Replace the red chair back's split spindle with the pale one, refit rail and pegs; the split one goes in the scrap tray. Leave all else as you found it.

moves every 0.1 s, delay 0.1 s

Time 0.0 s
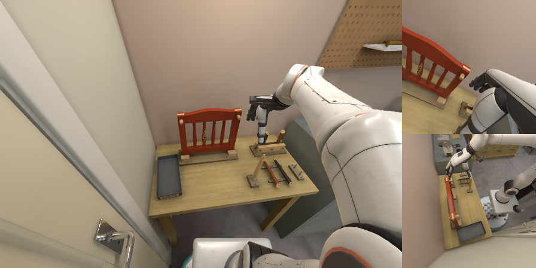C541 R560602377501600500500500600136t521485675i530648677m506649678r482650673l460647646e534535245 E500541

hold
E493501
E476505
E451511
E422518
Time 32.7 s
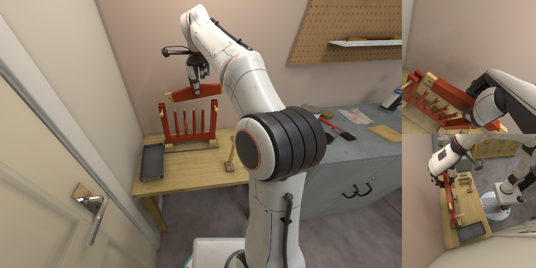C541 R495574418513599502484500599017t522549676i533588678m508587678r486561579l469559572e528541290 E500541

R501497453500500502500
R498504446500500502500
R498509448499500503500
R497521454499500503500
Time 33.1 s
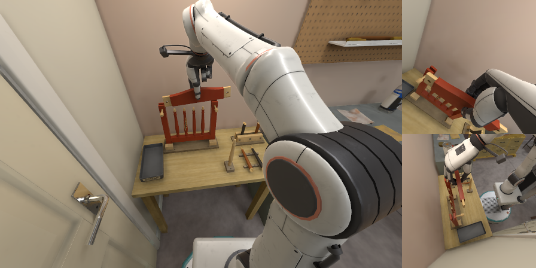C541 R495573399509600503484498599017t521549676i533588678m508587678r486561579l469559572e533536273 E500541

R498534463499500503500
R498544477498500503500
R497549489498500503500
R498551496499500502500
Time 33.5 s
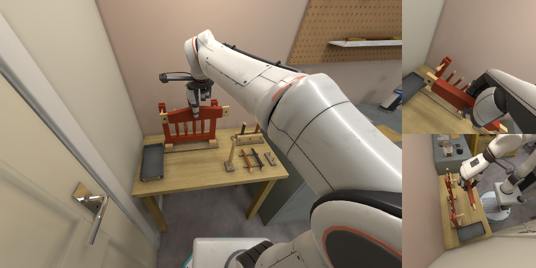C541 R493589386505600502484498599017t521549676i533588678m508587678r486561579l469559572e539534257 E500541

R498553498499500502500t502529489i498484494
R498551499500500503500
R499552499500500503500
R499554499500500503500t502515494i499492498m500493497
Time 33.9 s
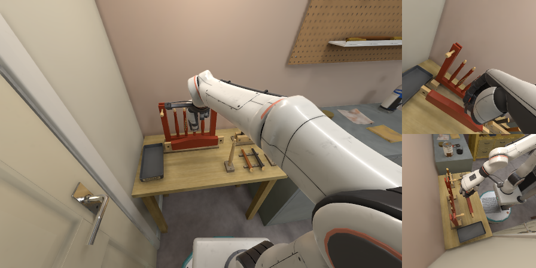C541 R492612385501600502484499599000t522566671i532578675m508577673r486561579l469559572e539534256 E500541

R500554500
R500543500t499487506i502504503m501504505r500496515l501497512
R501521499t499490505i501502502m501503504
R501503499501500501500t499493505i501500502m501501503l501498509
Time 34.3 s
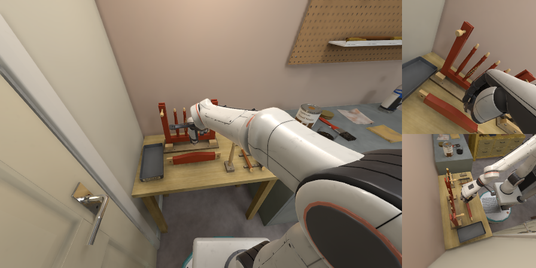C541 R491633385499600501483499599000t522561674i533580677m509579676r486558588l470556579e538534261 E500541

Rt500501501i500496500m500496500
Rt500504500i500495500m500495500
Rt500494500i500503500m500504500
Rt500487500i500510500m500512500
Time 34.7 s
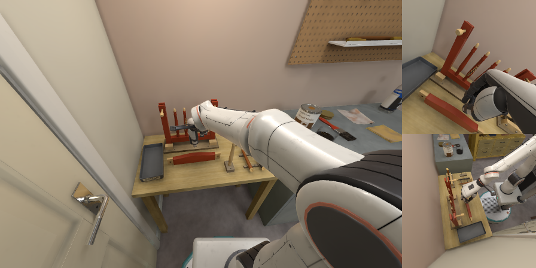C541 R491633385498600502483498599000t521559676i534577678m509576678r486557594l470555584e538534261 E500541

R501495499t500483500i500515500m500516500
R501484499t500485500i500514500m500514500
R500471500i500509500
R498458502500499499500
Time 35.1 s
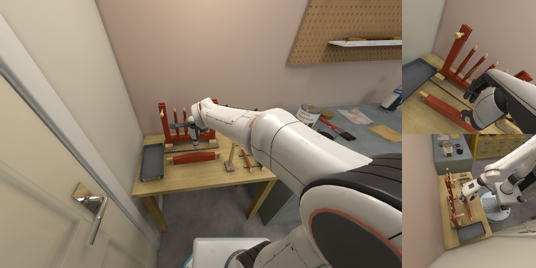C541 R491628385498600502484498599033t521539677i534594678m509594678r486557594l470555584e538534260 E500541

R495451503500498498500
R491448505500496496500
R488447510501494494500
R485452517501494494500
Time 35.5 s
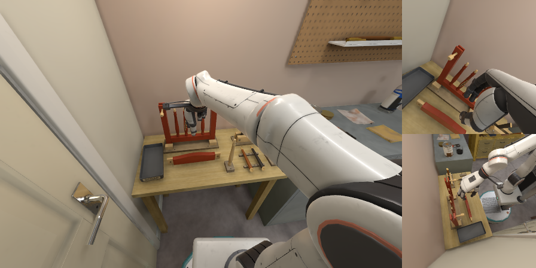C541 R488607387503600503480498598037t521537677i534596678m509596678r486557594l470555584e539534258 E500541

R484458526501493493500
R484469537501493493500
R485482545501493493500
R486495548502493494500
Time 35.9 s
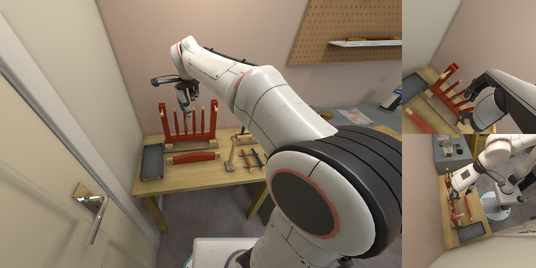C541 R482590400513599505470499595037t521537677i534596678m509596678r486557594l470555584e533535270 E500541

R489508542502495495500
R494520530502497497500
R497526517
R500525506
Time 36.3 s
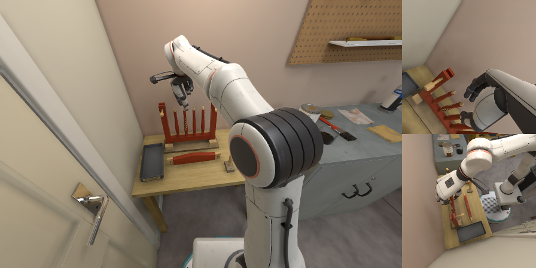C541 R478595416520598507463501593037t521537677i534596678m509596678r486557594l470555584e525540288 E500541

R501520501
R502511499
hold
hold
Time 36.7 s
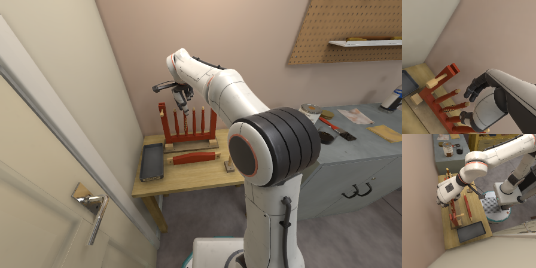C541 R478602417519598508463500593037t521537677i534596678m509596678r486557594l470555584e525541289 E500541

hold
hold
R501505499t500505500i500496500m500497500
R501511499t500506500i500495500m500496500
R501515499t500506500i500495500m500496500
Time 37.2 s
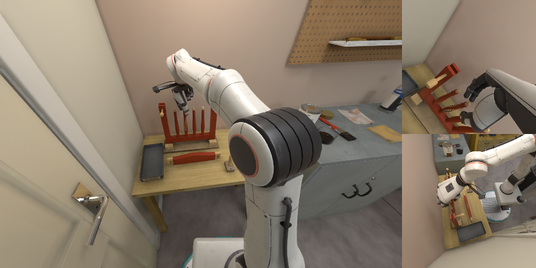C541 R478603417519598508463500593035t521538677i534595678m509595678r486557594l470555584e525540288 E500541

R501514499t500505500i500495500m500496500
R501514498t500504500i500495500m500496500
R501514498t500504500i500495500m500496500
R501513499500500501500t500504500i500495500m500496500
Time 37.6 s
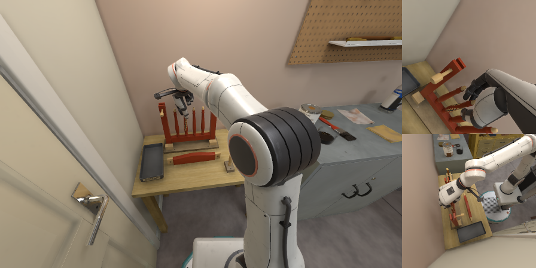C541 R478610417519598508463500593021t521546677i534588678m509589678r486557594l470555584e525541289 E500541

R501511499t500504500i500495500m500496500
R501506499t500504500i500495500m500496500
Rt500505500i500499500m500495500
Rt500499500i500501500
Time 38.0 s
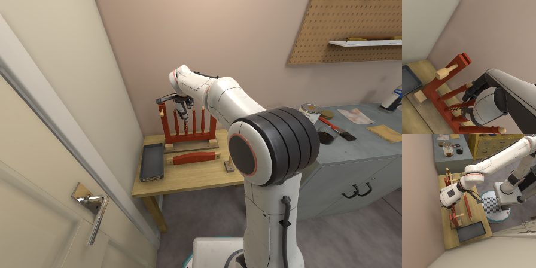C541 R477615417519598508463500593012t521550677i534583678m509584678r486557594l470555584e525541289 E500541

Rm500495500
Rt501508498i499494499m500498499r500500499
Rt502521494i498489497m499494497r500500496l500501497
Rt503526491i498487495m499492495l501500496
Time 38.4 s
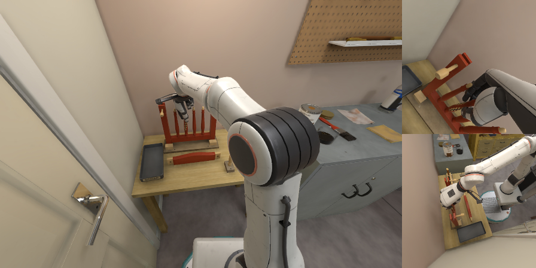C541 R477615417519598508463500593010t521550677i534583678m509580678r486557594l470555584e525541289 E500541

Rt502524492r500500496l501501496
Rt502525490i497485494m500492496r500500496l501501496
Rt503528489i496483494m500491496r500500496
Rt503530488i496481493m499490495r500501496l500501497
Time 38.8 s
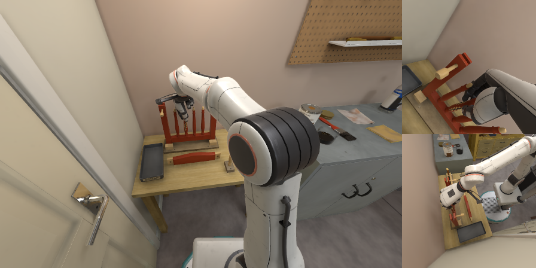C541 R477615417518598508463500593005t521554676i535583678m509579676r486557588l470557579e525541289 E500541

R501497499r500501496l500501497
Rr500501496l500501497
R501495499r500501496l500501497
R501494499
